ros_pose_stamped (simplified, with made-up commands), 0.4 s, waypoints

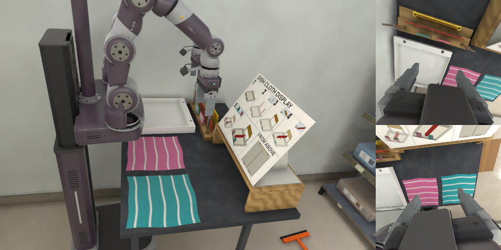R 352 -215 318, 0 0 -100, 0 -100 0, 94. L 446 158 279, 0 0 -100, 0 -100 0, 94. Base. Camera 3 -1037 767, 29 81 -52, 96 -28 9
right_pose: {position: {x: 0.3520, y: -0.2152, z: 0.3179}, orientation: {x: -1.000, y: 0.002, z: 0.000, w: 0.000}}
right_gripper: {position: 0.0940}
left_pose: {position: {x: 0.4459, y: 0.1580, z: 0.2795}, orientation: {x: -1.000, y: 0.001, z: 0.000, w: 0.000}}
left_gripper: {position: 0.0940}
base: {forward: 0.0000, left: 0.0000, turn_left: 0.000}

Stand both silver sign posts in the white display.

right_pose: {position: {x: 0.3724, y: -0.0969, z: 0.2310}, orientation: {x: -1.000, y: 0.021, z: 0.003, w: -0.002}}
right_gripper: {position: 0.0513}
left_pose: {position: {x: 0.4397, y: 0.2441, z: 0.2121}, orientation: {x: -1.000, y: 0.021, z: 0.000, w: 0.001}}
left_gripper: {position: 0.0493}
base: {forward: 0.0001, left: 0.0000, turn_left: 0.000}
